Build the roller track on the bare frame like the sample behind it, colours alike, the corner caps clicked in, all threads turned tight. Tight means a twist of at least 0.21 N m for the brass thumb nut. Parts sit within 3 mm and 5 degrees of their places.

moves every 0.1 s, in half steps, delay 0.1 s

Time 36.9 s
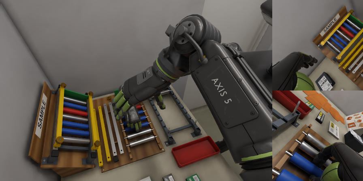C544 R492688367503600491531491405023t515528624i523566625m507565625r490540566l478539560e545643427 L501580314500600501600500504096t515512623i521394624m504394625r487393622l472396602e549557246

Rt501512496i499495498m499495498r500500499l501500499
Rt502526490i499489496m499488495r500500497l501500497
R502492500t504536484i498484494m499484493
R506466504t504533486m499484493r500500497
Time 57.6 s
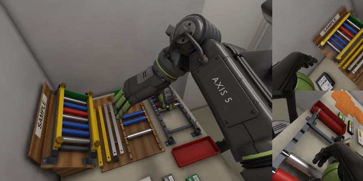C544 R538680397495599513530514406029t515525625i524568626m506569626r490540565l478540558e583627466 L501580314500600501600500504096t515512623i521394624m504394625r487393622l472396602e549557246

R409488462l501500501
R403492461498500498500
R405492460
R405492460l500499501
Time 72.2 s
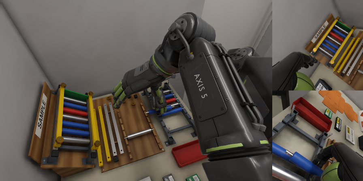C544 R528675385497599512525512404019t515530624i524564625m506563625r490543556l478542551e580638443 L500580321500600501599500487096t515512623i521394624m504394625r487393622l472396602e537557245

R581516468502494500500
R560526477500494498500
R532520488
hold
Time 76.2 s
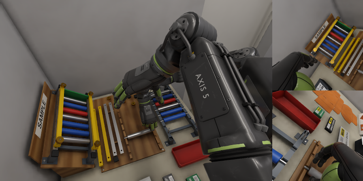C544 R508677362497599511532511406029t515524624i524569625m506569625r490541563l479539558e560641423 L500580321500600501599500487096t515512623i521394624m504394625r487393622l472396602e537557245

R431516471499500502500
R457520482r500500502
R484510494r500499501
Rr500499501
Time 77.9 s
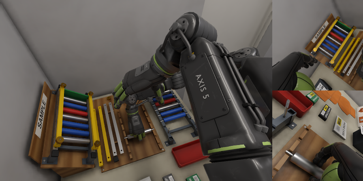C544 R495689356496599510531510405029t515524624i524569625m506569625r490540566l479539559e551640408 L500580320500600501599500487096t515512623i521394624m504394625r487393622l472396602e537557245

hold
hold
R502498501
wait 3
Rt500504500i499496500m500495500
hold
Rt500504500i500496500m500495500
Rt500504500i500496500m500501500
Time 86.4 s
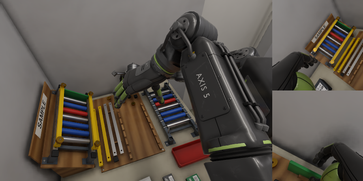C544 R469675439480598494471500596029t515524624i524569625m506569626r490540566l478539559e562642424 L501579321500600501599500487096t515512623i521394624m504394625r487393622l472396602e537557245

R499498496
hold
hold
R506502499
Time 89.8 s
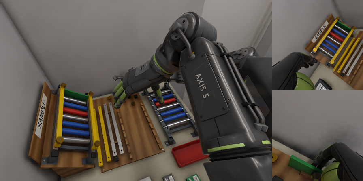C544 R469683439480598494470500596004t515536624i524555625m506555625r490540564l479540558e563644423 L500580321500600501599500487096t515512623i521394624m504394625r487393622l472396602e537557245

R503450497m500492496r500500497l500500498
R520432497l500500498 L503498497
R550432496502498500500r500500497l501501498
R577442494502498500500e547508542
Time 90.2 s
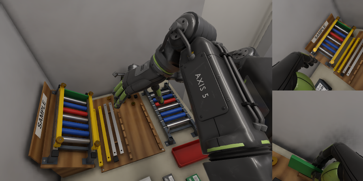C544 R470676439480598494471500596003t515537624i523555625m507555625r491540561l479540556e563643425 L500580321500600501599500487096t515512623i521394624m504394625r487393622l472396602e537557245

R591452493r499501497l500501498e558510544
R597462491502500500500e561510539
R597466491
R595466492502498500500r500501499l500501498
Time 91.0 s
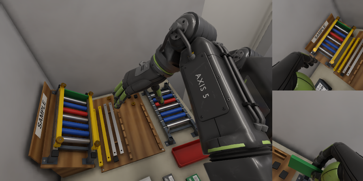C544 R510656436479598497469497595003t515537624i523555625m507555625r490541557l478542551e590646441 L500580321500600501599500487096t515512623i521394624m504394625r487393622l472396602e537557245

R588526491
R566550493501498498500
R534568498
R512558499
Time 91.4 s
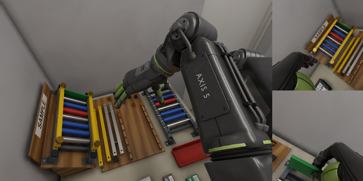C544 R528661435479598498468495595003t515537624i523555625m507555625r490542556l478542551e607647445 L501580321500600501599500487096t515512623i521394624m504394625r487393622l472396602e537557245

R505528497
hold
hold
hold
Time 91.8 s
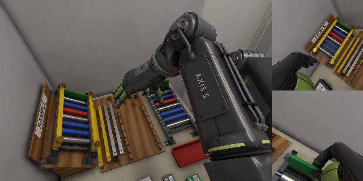C544 R530669435480598498468496595003t515537624i523555625m507555625r490542556l478542551e612648444 L500580321500600501599500487096t515512623i521394624m504394625r487393622l472396602e537557245

R502506500496502501500
R500516502492504500500
R502522501492504500500
R502522500
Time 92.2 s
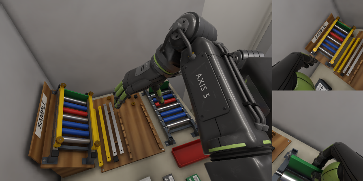C544 R530672436480598494470499595003t515537624i523555625m507555625r490542556l478542551e613649444 L501580321500600501599500487096t515512623i521394624m504394625r487393622l472396602e537557245

R501514498
hold
hold
hold
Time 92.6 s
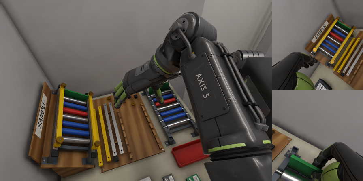C544 R530675436480598493470500596003t515537624i523555625m507555625r490542556l478542551e615650443 L500580321500600501599500487096t515512623i521394624m504394625r487393622l472396602e537557245

R501512498e504498501
R502524500t501515495i499493498m498491496r500501500
R502518500
hold
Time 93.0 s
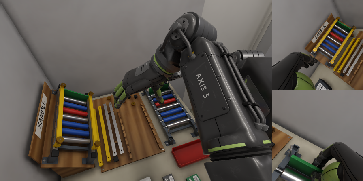C544 R530678436480598493470500595003t515537624i524555625m506555625r490543556l478542551e616650443 L500580321500600501599500487096t515512623i521394624m504394625r487393622l472396602e537557245

hold
Rt501512496i499495498m500494497
Rt500504499i500498499m500498499
Rt500499500i500501500m500501500
Rt500497500i500503500m500503500
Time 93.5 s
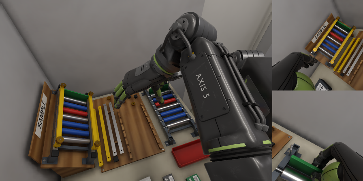C544 R530678436480598494470500595004t515536624i524555626m505555625r490543556l478542551e616650442 L500580321500600501599500487096t515512623i521394624m504394625r487393622l472396602e537557245

Rt500495500i500505500m500505500
Rt500490500i500512500m500511500r500498503l500498504
Rt500493500i500509500m501509500r500498506l500499503
Rt501497500r500500505l501498506
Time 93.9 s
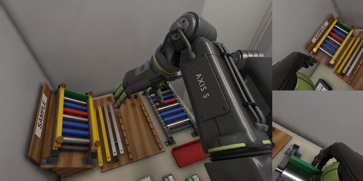C544 R530678436480598494470500595020t514528624i524563626m505563625r490542558l478541553e616650442 L500580321500600501599500487096t515512623i521394624m504394625r487393622l472396602e537557245

R501496498r500499503l500500503
Rr500500502l500500503
Rr500500502l500500502
Rr500500502
Rr500500502
Rl500500501
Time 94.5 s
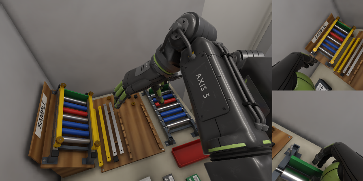C544 R529678435480598494470500595024t515527624i524566625m506567625r490541564l478540558e616650442 L500580321500600501599500487096t515512623i521394624m504394625r487393622l472396602e537557245

R501492498r500500502
R499468494502496500500r500499501
R489446488502488500500l501499501
R465452465503474497500
R443472444505462495500
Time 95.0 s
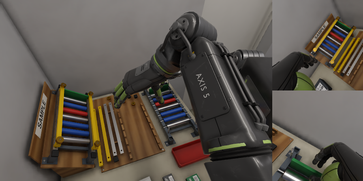C544 R528672434480598493466500594024t515527624i524566625m506567625r490540566l478539559e613649443 L501580321500600501599500487096t515512623i521394624m504394625r487393622l472396602e537557245

R432494430505456495500
R429508426505454497500
R429512426506454499500
R430512428506454499500
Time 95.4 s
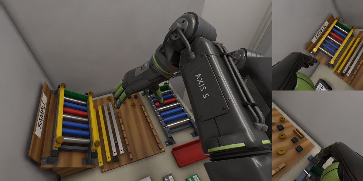C544 R514670421487599492439498579024t515527624i524567625m506567625r490540566l479539560e599650440 L500580321500600501599500487096t515512623i521394624m504394625r487393622l472396602e537557245

R430512428506454499500e441500477
R429512426506454501500
R429514426506454501500
R427514427506454501500
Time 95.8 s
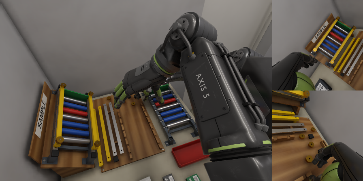C544 R498673405491599493415496553024t515527624i524567625m506567625r490540566l479539560e585651435 L500580321500600501599500487096t515512623i521394624m504394625r487393622l472396602e537557245

R430514428506454501500
R430514428506454501500
R429514426505454503500
R429514426505454503500
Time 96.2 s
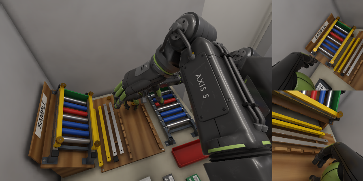C544 R482677389494600496402495520024t515527624i524567625m506567625r490540566l479539560e572650427 L500580321500600501599500487096t515512623i521394624m504394625r487393622l472396602e537557245

R431514428505454505500
R434516431505456505500
R445526443503460503500
R459532458503468503500
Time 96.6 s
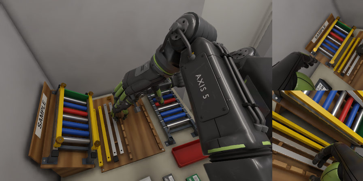C544 R466680373493600498401493485024t515527624i524567625m506567625r490540566l479539560e560646416 L500580320500600501599500487096t515512623i521394624m504394625r487393622l472396602e537557245

R480524478501484504500
R496508493
hold
hold
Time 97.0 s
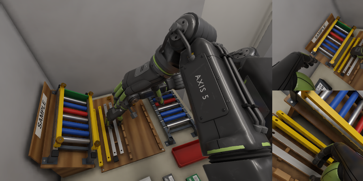C544 R461685367492600498405492470024t515527624i524567625m506567625r490540566l479539560e555644411 L500580320500600501599500487096t515512623i521394624m504394625r487393622l472396602e537557245

R502498501500500500500
hold
R501502504
R501508506
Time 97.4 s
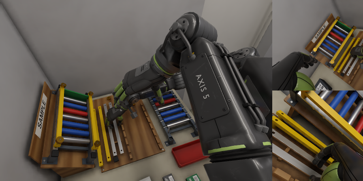C544 R461685368492600498405491470024t515527624i524567625m506567625r490540566l479539560e555644411 L500580320500600501599500487096t515512623i521394624m504394625r487393622l472396602e537557245

R502516508
R503522503
R504520499498498500500
R504510499
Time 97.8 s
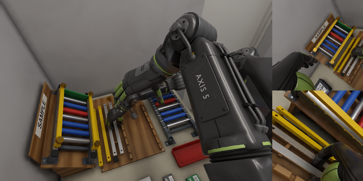C544 R460690368492600498405491470024t515527624i524567625m506566625r490540566l479539560e556645411 L500580320500600501599500487096t515512623i521394624m504394625r487393622l472396602e537557245

hold
hold
Rt500504500i500495500m500497501
hold
Rt500504500i500494500m500496501
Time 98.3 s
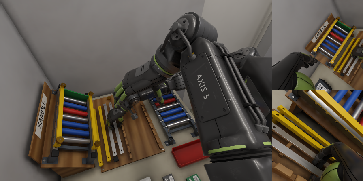C544 R461690368491600497405491469023t515528624i524566625m506565625r490540566l479539560e556645411 L500580320500600501599500487096t515512623i521394624m504394625r487393622l472396602e537557245

Rt500504500i500494500m500501500
R502498500t499500500i500499500m500499500
Rt501510497i499495498m500495498r500500499l500500499
Rt502520493i498491496m500490496r500500497l500500497
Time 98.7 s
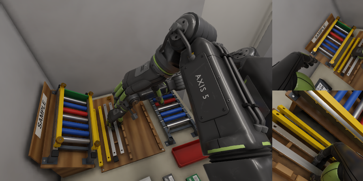C544 R461690368492600497405491470016t515530625i524561626m506562625r490540566l479539560e556645411 L500580320500600501599500487096t515512623i521394624m504394625r487393622l472396602e537557245

Rt503526489i497487495m499488494
R502494500t503525490r500500497l501500497
R502474500t503525490i498486495m499487494r500500497l501501497
R507454503
R522454507502500500500m500488495r500500497l500500498e504488526
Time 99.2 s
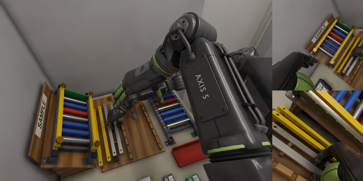C544 R461689368492600497405491469012t515533624i523560625m506560625r491540562l479539556e556645411 L500580320500600501599500487096t515512623i521394624m504394625r487393622l472396602e537557245

R535464510r499500497l500500498
R527478508
hold
Ri497487495r500501498l500501498
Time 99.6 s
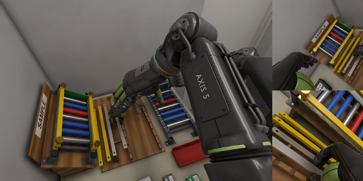C544 R466681370492600498405491470012t515533624i524560625m507560625r490540558l479540553e558644417 L501580320500600501599500487096t515512623i521394624m504394625r487393622l472396602e537557245

hold
hold
Rr500502499l500501499
R519492504
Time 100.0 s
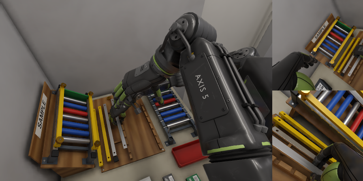C544 R465682370492600498405492469012t515533624i524560625m507560625r490541557l478541551e558644417 L500580320500600501599500487096t515512623i521394624m504394625r487393622l472396602e537557245

R548482513
R573474524502502501500
R591470528
R600470530504500499500
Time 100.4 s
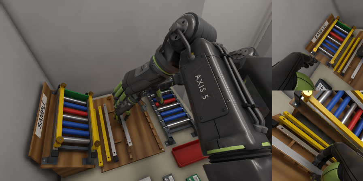C544 R474679373491600499405491470012t515533624i524560625m507560625r490542556l478541551e564646423 L500580320500600501599500487096t515512623i521394624m504394625r487393622l472396602e537557245

R600468530504500499500
R600468530
R602468529504500499500
R602468529
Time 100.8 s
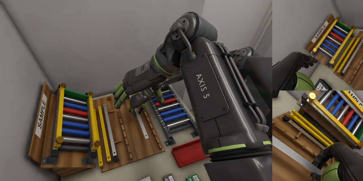C544 R496672380491600501405491470012t515533624i524560625m507560625r490542556l478541551e578645436 L501580321500600501599500487096t515512623i521394624m504394625r487393622l472396602e537557245

R602468529504502499500
R593480527e563464551
R575498521501500498500e557466540
R548506513501500498500
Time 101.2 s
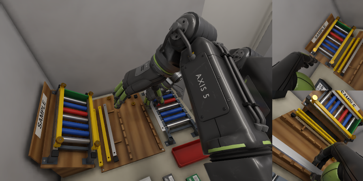C544 R517666386490599504405492471012t515533624i524560625m506560625r490542556l478541551e593639448 L501580321500600501599500487096t515512623i521394624m504394625r487393622l472396602e537557245

R520504506
hold
R501498498
hold
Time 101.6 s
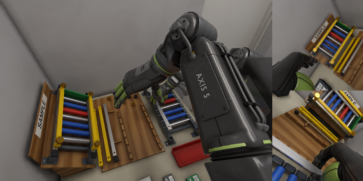C544 R523668388491600504405493471012t515533624i524560625m506560625r490542556l478541551e599637451 L500580321500600501599500487096t515512623i521394624m504394625r487393622l472396602e537557245

R503498497
R506502499502498500500
R506504499502498501500
R501504498502500501500
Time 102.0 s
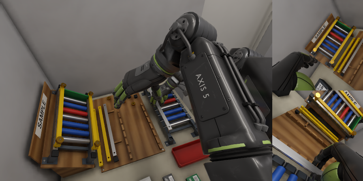C544 R523668388491600504405493470012t515533624i524560625m506560625r490542556l478541551e599637451 L500580321500600501599500487096t515512623i521394624m504394625r487393622l472396602e537557245

R500502498
R498500499502502501500
R500502498
R503502497502500501500
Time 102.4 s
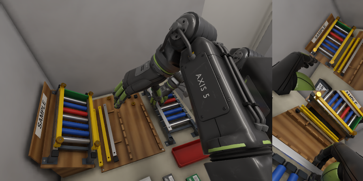C544 R523669388491599506405493471012t515533624i524560625m507560625r490542556l478541551e599638450 L500580321500600501599500487096t515512623i521394624m504394625r487393622l472396602e537557245

R504502499504498501500
hold
R501498498
hold
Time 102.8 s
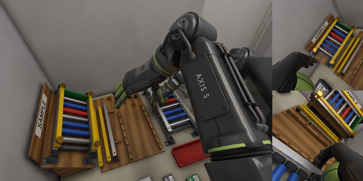C544 R523670388490599508405493470012t515533624i524560625m506560625r490542556l478541551e599638450 L500580321500600501599500487096t515512623i521394624m504394625r487393622l472396602e537557245

hold
hold
R502498500498500500500
R502500500496500499500
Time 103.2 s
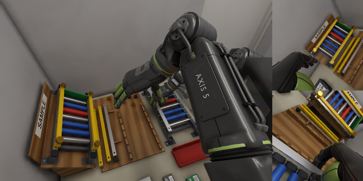C544 R523670388490599508405493470012t515533624i524560625m507560625r490542556l478541551e599638450 L500580321500600501599500487096t515512623i521394624m504394625r487393622l472396602e537557245

R502502500
R502502500498500499500
R500500500
R500500498498498500500
